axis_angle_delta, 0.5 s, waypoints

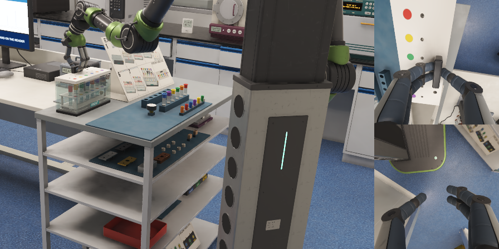R 151 -223 713, 0 0 -100, 100 0 0, 39, tips 0 -29 145, 12 28 147, -12 28 147. L 648 485 1022, -3 -6 -100, 67 74 -7, 8, tips 0 14 144, 12 -11 145, -12 -11 145. Base. Camera -1176 649 1435, 89 -32 -33, -31 -95 7

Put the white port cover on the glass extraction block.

right position: 0.0 -0.1 0.0; rotation: 0.59 -0.80 -0.01 0.5; gripper: 4.0; thumb: 0.0 0.0 0.0; index: 0.0 0.1 -0.1; middle: 0.0 0.1 -0.1
left position: -0.1 0.0 -0.5; rotation: -0.78 0.61 0.14 0.1; gripper: 0.0; thumb: 0.0 -0.2 -0.1; index: 0.0 0.3 -0.2; middle: 0.0 0.3 -0.2
base: 0.0 0.1 0.0
